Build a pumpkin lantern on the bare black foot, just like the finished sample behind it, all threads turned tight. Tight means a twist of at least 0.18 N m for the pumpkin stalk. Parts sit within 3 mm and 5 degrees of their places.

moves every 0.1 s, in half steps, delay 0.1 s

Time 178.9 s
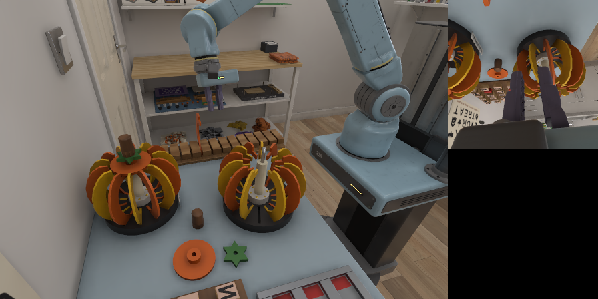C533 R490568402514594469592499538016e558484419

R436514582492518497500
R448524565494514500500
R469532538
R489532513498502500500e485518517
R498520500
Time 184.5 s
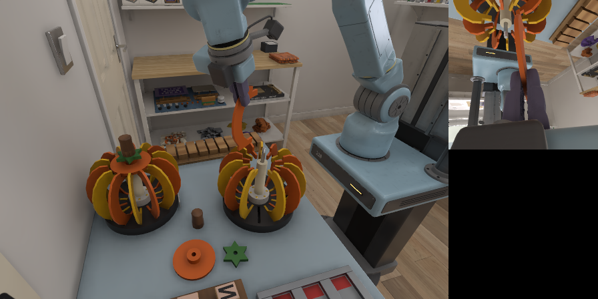C533 R511543354521592533416500554004e559488393

R546498439500434500500
R531524456500452500500
R516536475500474500500
R507536490500490500500
R502522498
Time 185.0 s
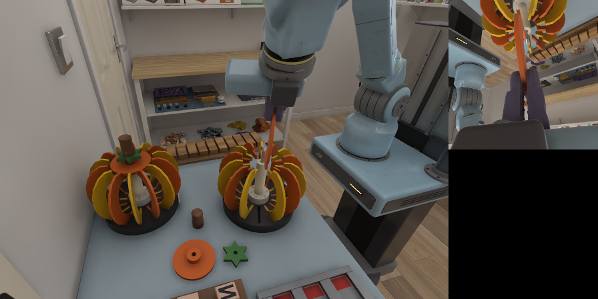C533 R520547342504592539401500511004e563487389

R500508500
hold
hold
R498516500
R496538500
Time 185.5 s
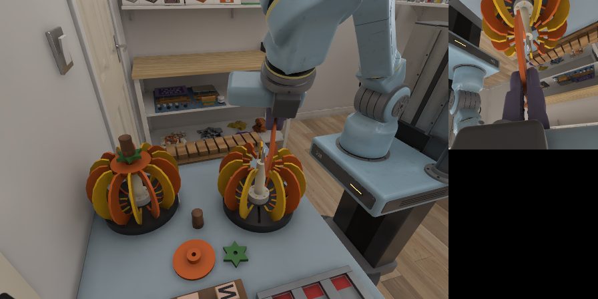C533 R520549342504592539401500510004e563487389

R496570500
R498596500e466526498
R500608500e460532495
R500604500
R500576500500500500500
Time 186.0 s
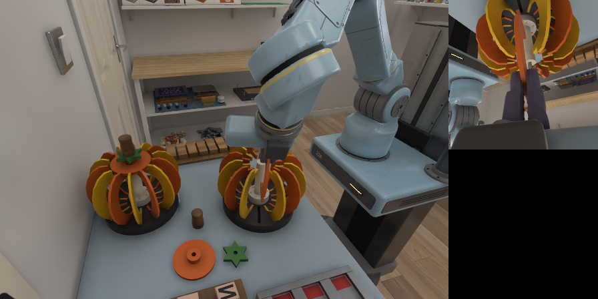C533 R519572342504592539401500511004e554495387

R500548498
R500522498
R500506500
hold
hold
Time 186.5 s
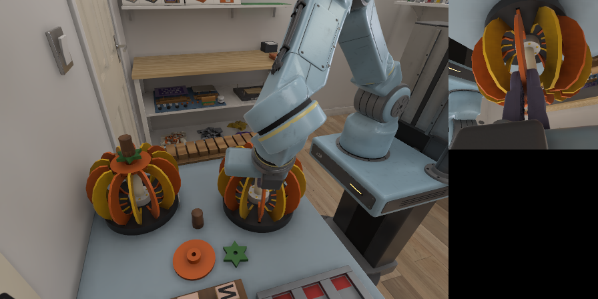C533 R519581342504592539401500511004e552497386

hold
R500502500
R500506500
R502510500
R502510500
R500512500
